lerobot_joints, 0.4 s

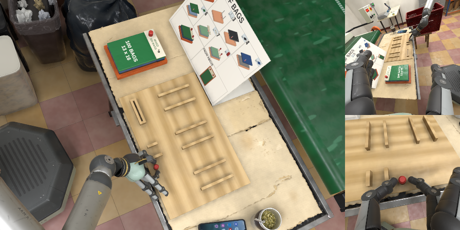R joints 84 83 -127 123 -5 -52 -163, 500 -438 810, 68 -24 -69, -29 -96 5, 23, tips 0 -20 144, 23 103 129, 0 20 147, -23 102 130. L joints 72 56 -52 94 -66 41 121, 566 138 1129, 2 -91 -41, -93 14 -35, 126, tips 0 76 145, 23 -74 147, 0 -74 147, -23 -74 147. Torso joints 701. Base. Camera 281 -616 2013, 29 24 -93, 82 -55 12
{"right_j1.pos": 84.3, "right_j2.pos": 83.4, "right_j3.pos": -127.4, "right_j4.pos": 123.1, "right_j5.pos": -5.1, "right_j6.pos": -52.3, "right_j7.pos": -163.1, "right_grip.pos": 18, "right_thumb_x.pos": 0.0, "right_thumb_y.pos": -20.4, "right_thumb_z.pos": 144.3, "right_index_x.pos": 23.0, "right_index_y.pos": 102.6, "right_index_z.pos": 129.1, "right_middle_x.pos": 0.0, "right_middle_y.pos": 20.2, "right_middle_z.pos": 146.9, "right_ring_x.pos": -23.0, "right_ring_y.pos": 102.2, "right_ring_z.pos": 129.6, "left_j1.pos": 72.5, "left_j2.pos": 55.7, "left_j3.pos": -52.3, "left_j4.pos": 94.0, "left_j5.pos": -65.5, "left_j6.pos": 40.8, "left_j7.pos": 121.0, "left_grip.pos": 100, "left_thumb_x.pos": 0.0, "left_thumb_y.pos": 75.7, "left_thumb_z.pos": 144.9, "left_index_x.pos": 23.0, "left_index_y.pos": -74.1, "left_index_z.pos": 146.5, "left_middle_x.pos": 0.0, "left_middle_y.pos": -74.1, "left_middle_z.pos": 146.5, "left_ring_x.pos": -23.0, "left_ring_y.pos": -74.1, "left_ring_z.pos": 146.5, "t1.pos": 701.2, "forward.pos": 0.0, "left.pos": 0.0, "turn_left.pos": 0.0}

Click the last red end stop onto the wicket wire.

{"right_j1.pos": 84.2, "right_j2.pos": 83.1, "right_j3.pos": -127.4, "right_j4.pos": 123.1, "right_j5.pos": -5.0, "right_j6.pos": -52.5, "right_j7.pos": -163.0, "right_grip.pos": 0, "right_thumb_x.pos": 0.0, "right_thumb_y.pos": -13.2, "right_thumb_z.pos": 145.0, "right_index_x.pos": 23.0, "right_index_y.pos": 102.3, "right_index_z.pos": 129.4, "right_middle_x.pos": 0.0, "right_middle_y.pos": 10.4, "right_middle_z.pos": 147.0, "right_ring_x.pos": -23.0, "right_ring_y.pos": 102.2, "right_ring_z.pos": 129.6, "left_j1.pos": 72.5, "left_j2.pos": 55.7, "left_j3.pos": -52.3, "left_j4.pos": 94.0, "left_j5.pos": -65.5, "left_j6.pos": 40.8, "left_j7.pos": 121.0, "left_grip.pos": 100, "left_thumb_x.pos": 0.0, "left_thumb_y.pos": 75.8, "left_thumb_z.pos": 144.9, "left_index_x.pos": 23.0, "left_index_y.pos": -74.1, "left_index_z.pos": 146.5, "left_middle_x.pos": 0.0, "left_middle_y.pos": -74.1, "left_middle_z.pos": 146.5, "left_ring_x.pos": -23.0, "left_ring_y.pos": -74.1, "left_ring_z.pos": 146.5, "t1.pos": 701.2, "forward.pos": -0.1, "left.pos": 0.1, "turn_left.pos": 0.0}
